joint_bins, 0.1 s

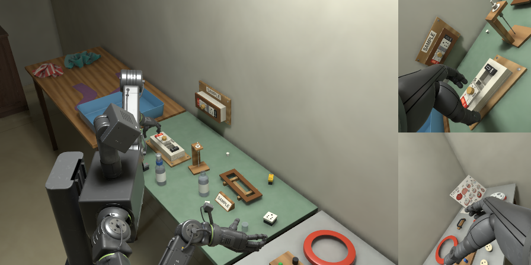R joints 57 75 -34 139 49 -65 133, 494 -212 406, 59 72 -37, 75 -65 -9, 81, tips 13 -10 103, 18 89 104, 3 90 105, -11 90 102, -24 88 86. L joints 0 132 -102 107 96 42 23, 86 681 161, -4 22 -97, -87 -49 -7, 57, tips 13 -5 104, 20 -74 105, 5 -74 105, -8 -34 56, -17 -33 50. Torso joints 708. Base. Camera 384 -1130 1378, -3 83 -56, 100 1 -4

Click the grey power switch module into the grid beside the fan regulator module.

128 128 128 128 128 128 128 255 128 128 128 128 128 128 128 128 128 128 128 128 128 128 128 129 127 123 145 153 135 99 181 128 128 128 128 128 128 128 128 128 128 128 128 128 128 128 128 128 128 128
